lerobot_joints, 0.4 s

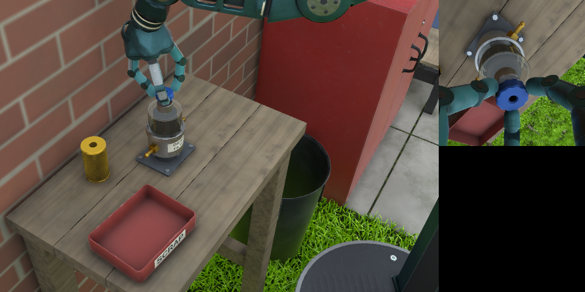R joints 8 50 44 -7 -70 -164, 632 -81 1000, -23 10 -97, -89 38 25, 35, tips 0 -26 152, 22 13 152, -22 13 152. Torso joints 812. Camera 578 771 1676, -6 -72 -70, -100 3 5
{"j1.pos": 8.1, "j2.pos": 50.2, "j3.pos": 44.3, "j4.pos": -6.5, "j5.pos": -70.1, "j6.pos": -164.2, "grip.pos": 23, "thumb_x.pos": 0.0, "thumb_y.pos": -25.6, "thumb_z.pos": 152.2, "index_x.pos": 22.3, "index_y.pos": 12.9, "index_z.pos": 151.9, "middle_x.pos": -22.0, "middle_y.pos": 12.7, "middle_z.pos": 152.2, "t1.pos": 812.2}

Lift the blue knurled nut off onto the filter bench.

{"j1.pos": 7.7, "j2.pos": 51.7, "j3.pos": 41.1, "j4.pos": -21.5, "j5.pos": -80.4, "j6.pos": -118.9, "grip.pos": 27, "thumb_x.pos": 0.0, "thumb_y.pos": -28.6, "thumb_z.pos": 152.2, "index_x.pos": 24.6, "index_y.pos": 14.7, "index_z.pos": 151.9, "middle_x.pos": -24.6, "middle_y.pos": 14.0, "middle_z.pos": 151.2, "t1.pos": 812.2}
